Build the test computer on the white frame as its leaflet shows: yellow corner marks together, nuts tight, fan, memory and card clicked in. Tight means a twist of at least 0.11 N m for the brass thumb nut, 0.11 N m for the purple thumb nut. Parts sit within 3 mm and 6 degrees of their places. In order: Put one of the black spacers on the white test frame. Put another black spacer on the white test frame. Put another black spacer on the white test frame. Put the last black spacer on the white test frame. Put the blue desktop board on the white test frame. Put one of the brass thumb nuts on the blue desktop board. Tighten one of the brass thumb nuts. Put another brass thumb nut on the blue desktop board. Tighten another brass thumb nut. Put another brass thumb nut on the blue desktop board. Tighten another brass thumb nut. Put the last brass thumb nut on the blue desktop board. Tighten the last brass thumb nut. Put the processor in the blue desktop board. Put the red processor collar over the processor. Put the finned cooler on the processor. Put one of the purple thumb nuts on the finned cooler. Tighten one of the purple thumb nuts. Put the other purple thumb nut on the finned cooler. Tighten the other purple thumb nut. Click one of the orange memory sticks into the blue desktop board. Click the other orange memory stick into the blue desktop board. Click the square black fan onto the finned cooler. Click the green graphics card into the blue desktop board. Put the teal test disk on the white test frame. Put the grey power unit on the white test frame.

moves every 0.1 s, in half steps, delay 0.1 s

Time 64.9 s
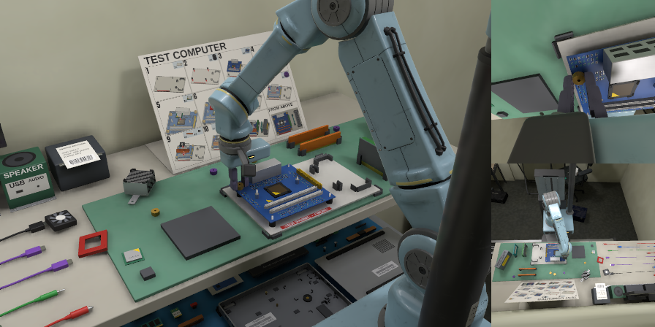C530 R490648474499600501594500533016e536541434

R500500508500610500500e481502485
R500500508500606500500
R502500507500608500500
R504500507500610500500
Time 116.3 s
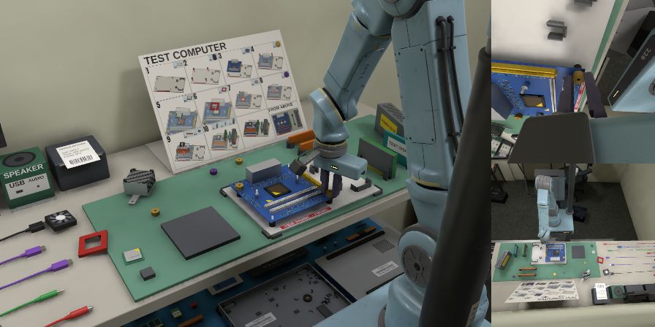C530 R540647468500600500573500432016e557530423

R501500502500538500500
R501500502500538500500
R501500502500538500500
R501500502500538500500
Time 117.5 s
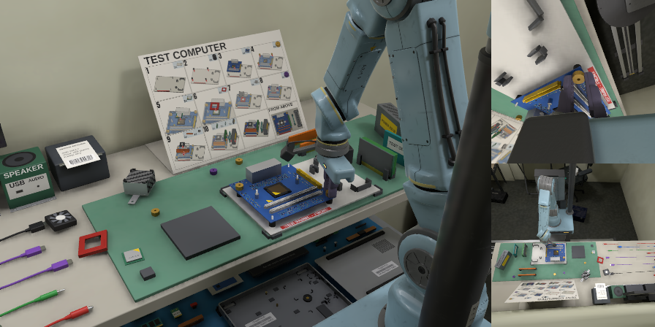C530 R540647469501600500524500403016e555530422

hold
hold
R502500501500518500500
R502500501500534500500
R502500501500526500500
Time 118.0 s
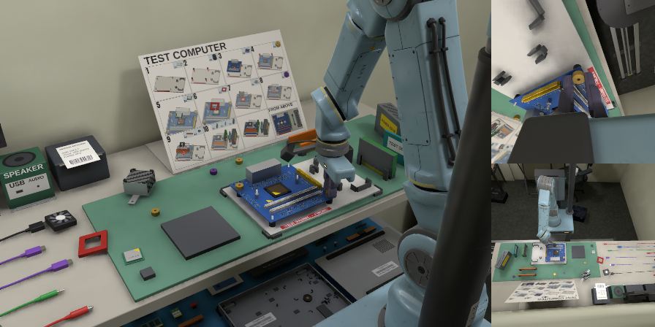C530 R541647469501600500520500402016e555530422

R500500500500510500500
hold
hold
R500500500500502500510
R500500500500502500506
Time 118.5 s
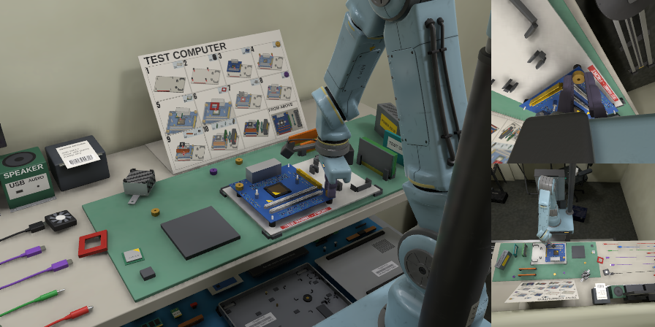C530 R541647469501600500509500400016e554530422

hold
hold
hold
hold
hold
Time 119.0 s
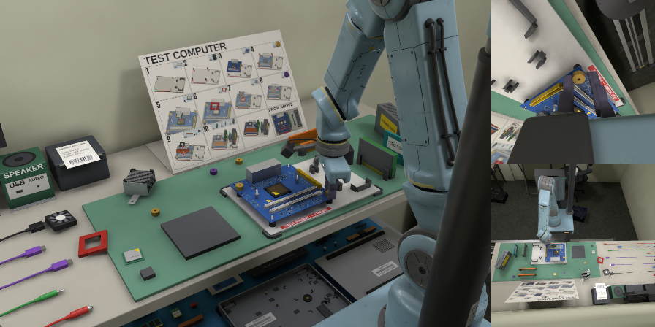C530 R541647469501600500508500400022e554530422

hold
R500500500
R499500502
hold
R499500502
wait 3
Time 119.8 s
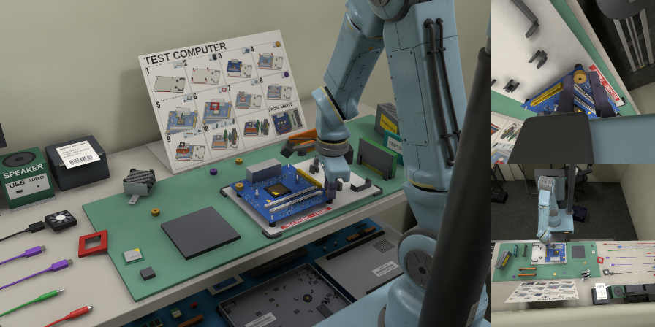C530 R541647470501600500508500400022e554530422

R500492500
R499482502500494500503
R487470511500462500500
R473462524500428500500
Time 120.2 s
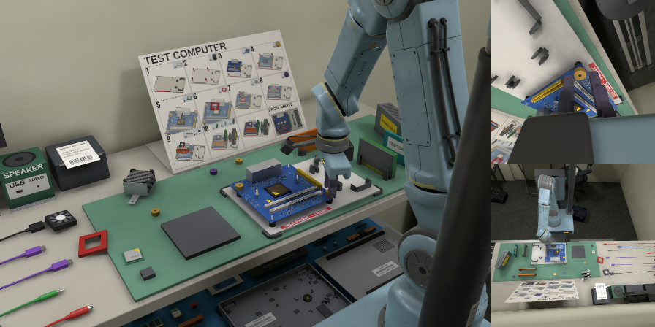C530 R540644470501600500514500401025e555529421

R463462532500408500500
R460470535500406500500
R455478540500404500500
R452484541500402500500
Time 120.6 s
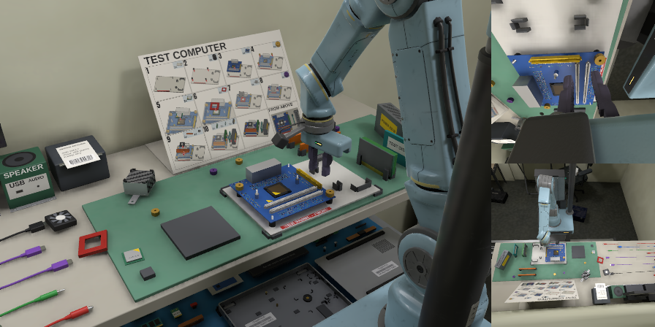C530 R532637477501600500573500432025e556529421

R452494541500402500500
R452500541500406500500
R452504541499406502500
R452508541499406502500
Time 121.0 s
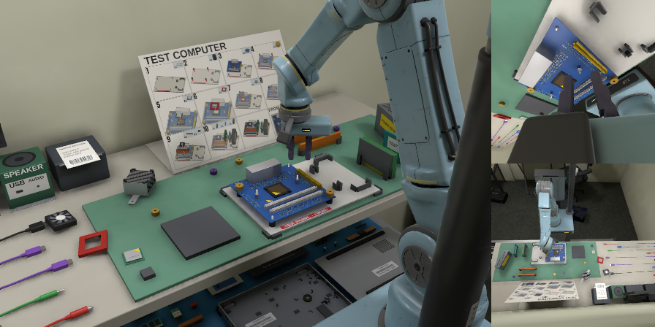C530 R520636487500600500600500509025e553534432

R452508541502404501500
R453508539502404501500
R452508541500402500500
R454510544500404500500
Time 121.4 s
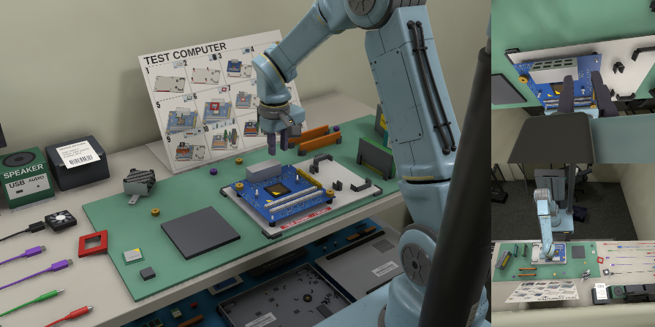C530 R509638497500600500567500574025e550540443

R452512541499406502500e498536555
R453514539499404502500e498540557
R456520540502406501500e495542552
R457524538502406501500
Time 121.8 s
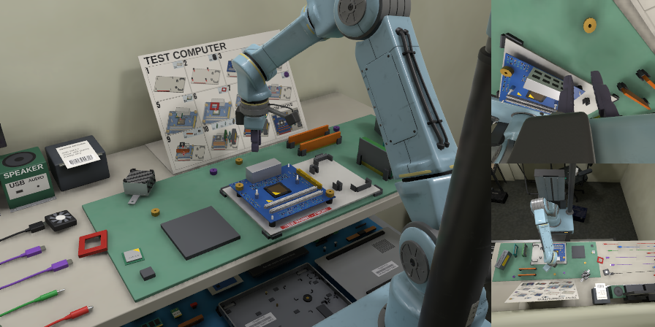C530 R499641506500600500500500600025e549549455

R460528533500410500500
R468532527500422500500
R481526516499452502500
R495516505
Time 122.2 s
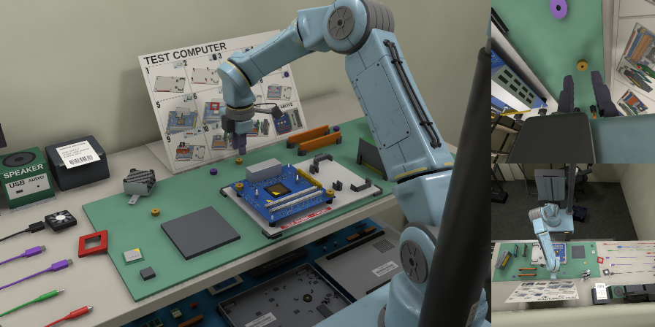C530 R492647511500600500449500586025e547556462

R500506500502498501500
hold
hold
R502500501
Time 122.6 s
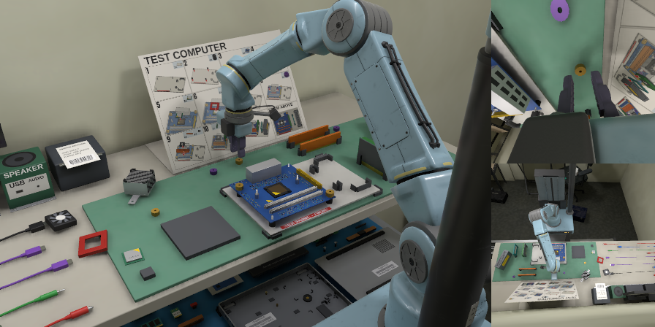C530 R492648511500600500447499585025e547558464

hold
hold
R502510501498502499500
R501522502
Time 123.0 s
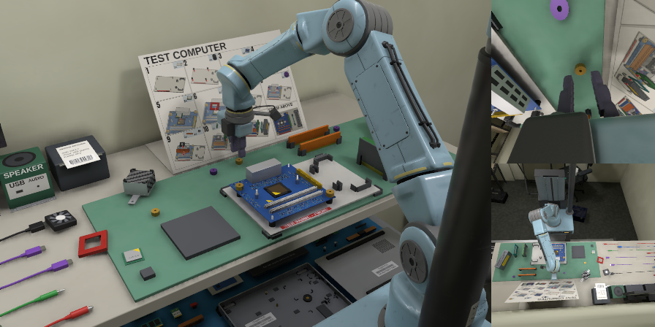C530 R492649511500600500447500585025e547558464

R501526504
R499522502
R499514502
R498508501
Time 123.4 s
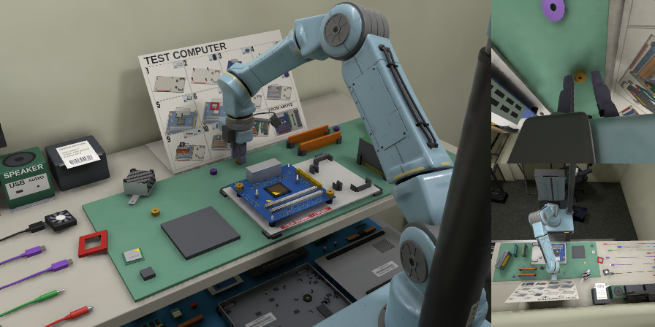C530 R492654512500600499448500585025e546560466

hold
hold
R500500500500500500486
hold
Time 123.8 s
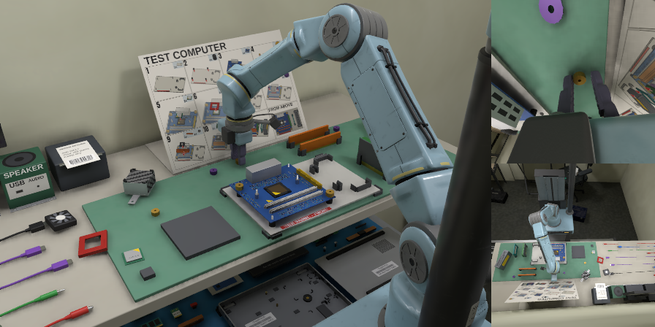C530 R492654512500600500448500585024e546561466

hold
hold
hold
hold
R500488500500500500490
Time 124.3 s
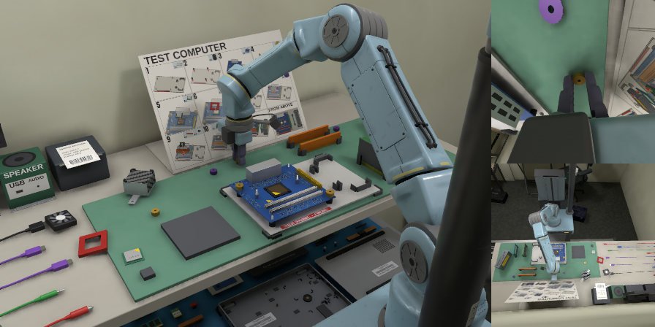C530 R492654512500600500447500585017e546561466

R504474499500496500500
R523462491500470500500
R546456481500440500500
R565456473500422500500
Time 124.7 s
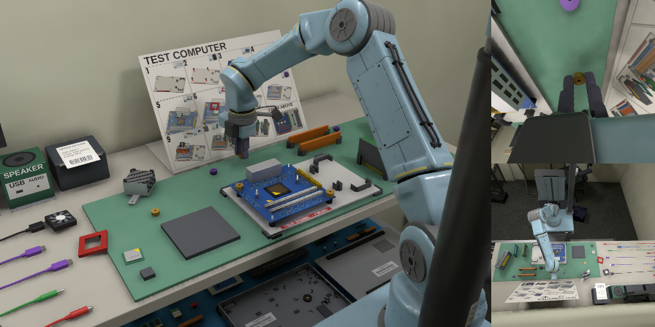C530 R497647510500600500429500570017e552555463

R574462470500414500500
R579470467498410499500
R581476467498412499500
R576488470498418499500
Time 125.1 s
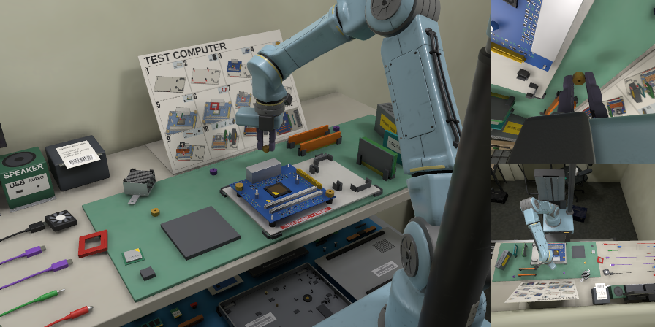C530 R514639503500600500401500510017e568547457

R564500475500432500500
R537520485500460500500
R512534495e512514518
R500528500498498499500
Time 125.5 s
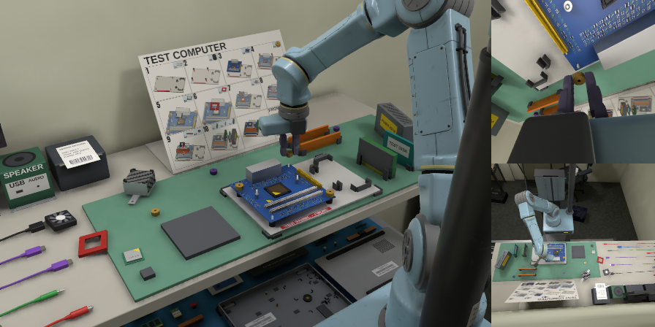C530 R523643499500600500403500478017e576546456

hold
hold
hold
hold
R499502502
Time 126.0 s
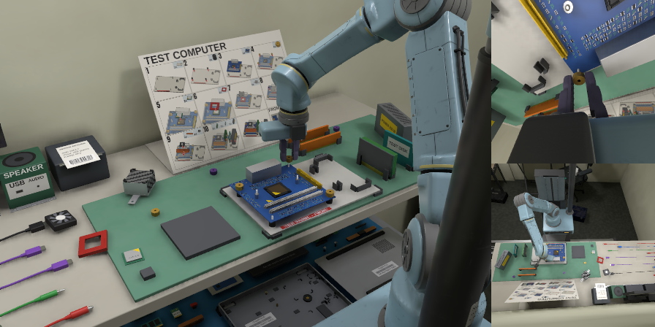C530 R523644499500600500403499477017e576546457

R499506502
R499510502
R500510500
R500510500
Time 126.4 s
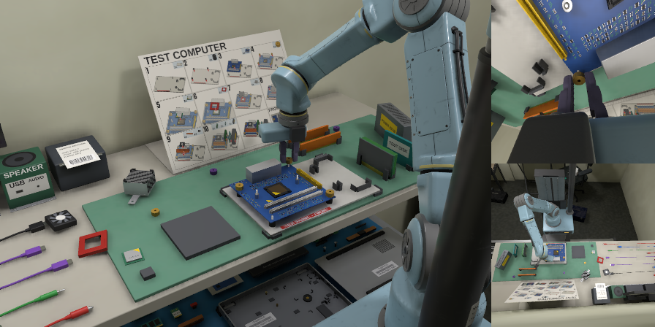C530 R523646500500600499403500478017e576547458

R500508500
R500506500
hold
hold
R501500498500528500500
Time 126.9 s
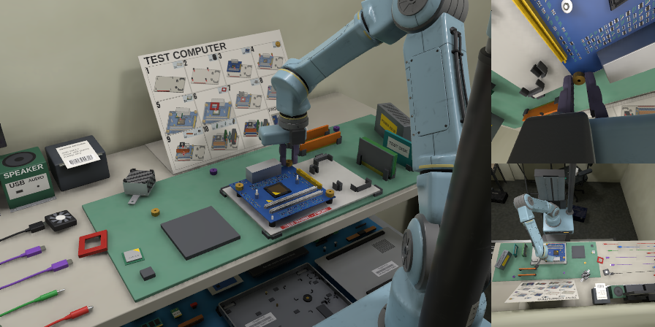C530 R523647500500600500403499477017e575548458

R501500496500558500500
R500500494500584500500
R498500493502600501500
R498500493502608501500
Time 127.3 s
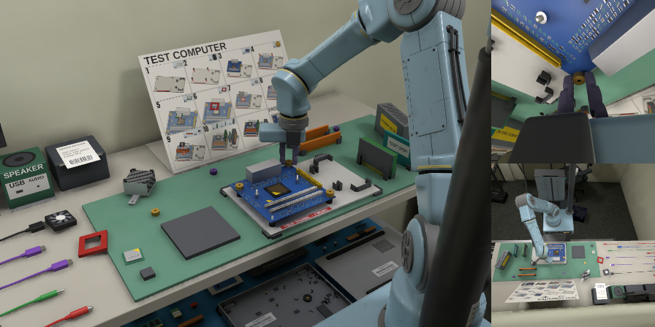C530 R523647499499600499401500517017e572546456

R495500495500608500500
R495500495500610500500
R493500496500608500500
R492500498500606500500
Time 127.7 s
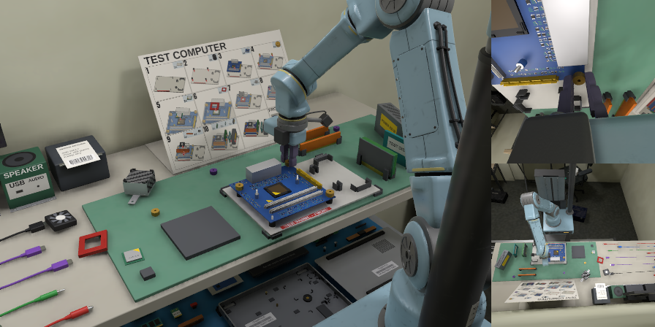C530 R522647497499600500446500584017e565543451

R492500500501606498500
R491500502501610498500
R493500502500608500500
R493500504500608500500
